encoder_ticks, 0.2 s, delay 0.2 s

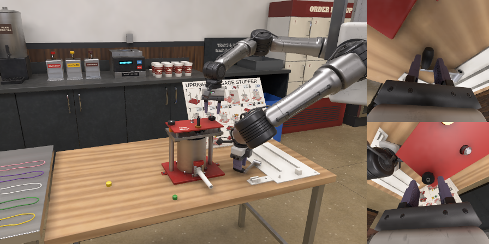R joints 96 -8 -114 67 106 -70 146, 536 128 279, 1 -1 -100, 97 25 0, 42. L joints 53 36 -96 103 52 -66 -116, 398 122 39, 2 -10 -99, -21 -97 9, 32. Torso joints 431. Base. Camera 160 1262 631, 39 -86 -33, -91 -42 1
3144,1954,747,2811,3254,1254,3713,42,2647,2452,953,3223,2644,1298,725,32,431,0,0,2048

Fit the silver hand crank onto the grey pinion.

3144,1955,747,2811,3254,1254,3713,43,2629,2438,948,3183,2633,1323,713,32,431,0,0,2048
